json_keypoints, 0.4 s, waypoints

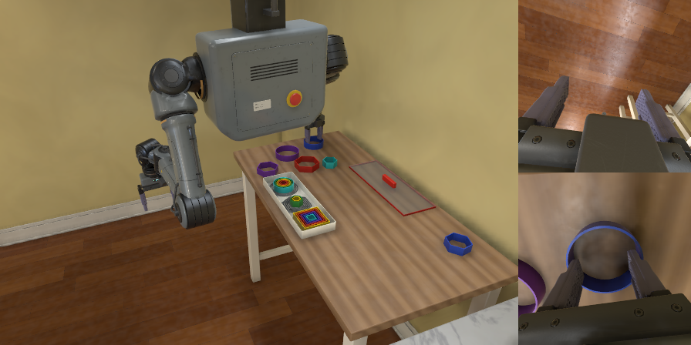R 542 -509 899, 0 0 -100, 5 -100 0, 61. L 231 317 971, 0 0 -100, 0 -100 0, 94. Base. Camera -976 425 1753, 80 -33 -51, -41 -91 -5
{"right": {"points": [542.0, -508.9, 1019.4, 539.5, -468.2, 899.5, 543.8, -549.1, 899.3]}, "left": {"points": [231.2, 316.8, 1091.3, 231.2, 259.9, 971.3, 231.2, 373.9, 971.4]}, "base": [0.0, 0.0, 0.000]}

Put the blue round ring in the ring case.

{"right": {"points": [542.4, -508.9, 1017.3, 539.6, -461.5, 897.3, 544.6, -556.4, 897.3]}, "left": {"points": [231.1, 316.4, 1091.2, 231.1, 259.4, 971.2, 231.1, 373.4, 971.2]}, "base": [-0.2, 0.2, 0.000]}
